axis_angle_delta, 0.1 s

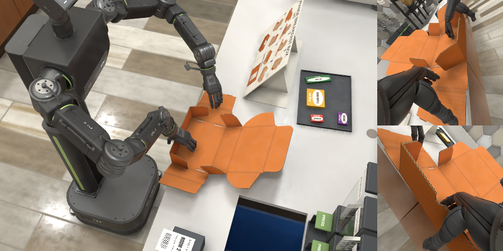R 448 -38 912, -15 -4 -99, 96 25 -15, 81, tips 14 -7 103, 17 89 104, 4 92 105, -11 90 102, -24 88 86. L 495 210 926, -4 5 -100, -61 79 6, 81, tips 13 10 103, 17 -89 104, 3 -94 105, -11 -90 102, -24 -88 86. Base. Camera 789 -848 2323, -20 53 -83, 95 30 -3

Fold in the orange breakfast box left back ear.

right position: -0.6 -0.2 -1.0; rotation: -0.19 0.98 -0.02 3.0; gripper: 6.9; thumb: 0.0 0.0 0.0; index: 0.0 0.0 0.0; middle: 0.1 -2.0 0.4; ring: 0.0 0.0 0.0; little: 0.0 0.0 0.0
left position: -3.0 -1.4 1.0; rotation: -0.46 -0.23 -0.86 5.5; thumb: 0.0 0.0 0.0; index: 0.0 0.0 0.0; middle: 0.0 0.4 0.0; ring: 0.0 0.0 0.0; little: 0.0 0.1 0.0
base: 0.0 0.0 0.0
